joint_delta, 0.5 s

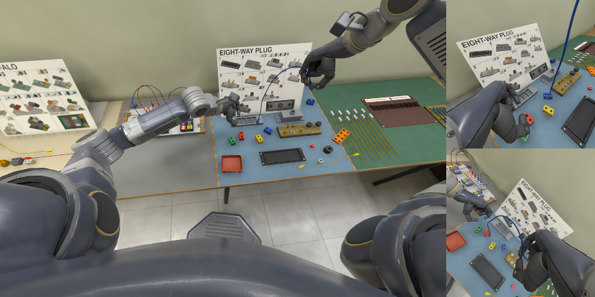R joints 52 97 -70 86 95 -85 12, 517 -218 347, -22 -4 -97, 88 43 -22, 1, tips 18 34 106, 20 54 108, 7 45 62, -10 43 56, -22 42 51. L joints 35 59 -83 96 46 -54 62, 524 -17 170, -7 -49 -87, -99 15 -1, 13, tips 17 -27 107, 17 -67 108, 6 -44 74, -10 -40 66, -21 -39 59. Torso joints 583. Base. Camera 100 6 665, 49 5 -87, 9 -100 0

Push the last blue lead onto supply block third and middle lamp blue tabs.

R500500500501500500500499t501507497i501492495m500499501r500500500l500500500 L421552513338783584146499t500500500i501500500m500500500r500500500l500500500 B500500500
